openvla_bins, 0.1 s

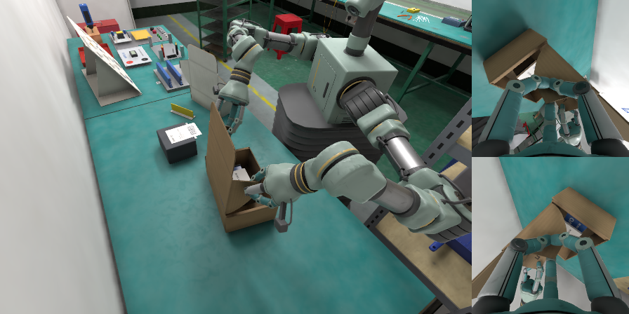R -35 -82 735, -30 95 13, 91 24 34, 1, tips 0 -4 144, 6 4 142, -12 8 149. L 37 83 582, -59 27 76, -78 5 -62, 2, tips 0 3 143, 7 -4 142, -13 -9 149. Base. Camera 655, 3 -69 -72

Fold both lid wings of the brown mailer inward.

133 132 134 122 118 129 24 128 128 128 128 128 128 128 128 128 133 131 134 129 123 140 21 128 128 128 128 128 128 129 128 127 128 128 128
